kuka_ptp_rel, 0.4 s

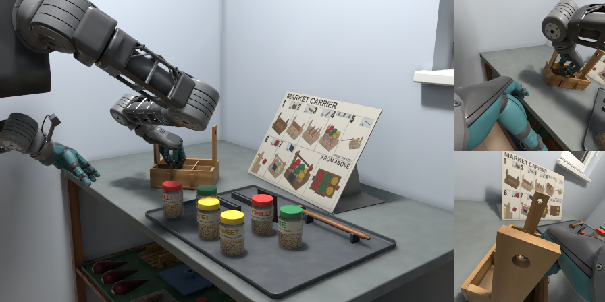R joints 52 28 -89 106 17 -109 146, 474 -113 65, 28 6 -96, 42 -91 6, 0, tips 15 39 124, 24 52 126, 6 54 125, -10 43 56. L joints -2 16 -90 122 -51 -98 140, 193 -81 84, 40 -56 -72, -71 -69 15, 96, tips 15 12 123, 21 -106 124, 4 -106 125, -13 -107 122. Torso joints 430. Base. Camera -543 -1120 474, 76 60 -25, 62 -78 0

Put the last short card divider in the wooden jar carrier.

R: PTP_REL {A1 -0.76, A2 -0.29, A3 -0.36, A4 -1.13, A5 -0.77, A6 0.95, A7 0.25}
R: GRIP(0.5)
